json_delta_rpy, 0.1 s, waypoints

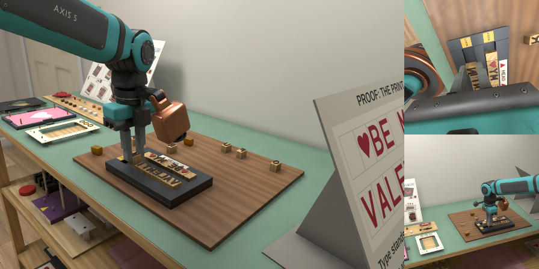R 695 12 62, 0 0 -100, 94 -33 0, 23. Camera 192 -351 351, 86 34 -37, 38 -92 3

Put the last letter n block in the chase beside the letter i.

{"arm": {"position": {"x": 0.7, "y": -1.8, "z": -6.0}, "rotation": {"roll": -0.2, "pitch": -0.2, "yaw": -0.2}, "grip": 0.00}}
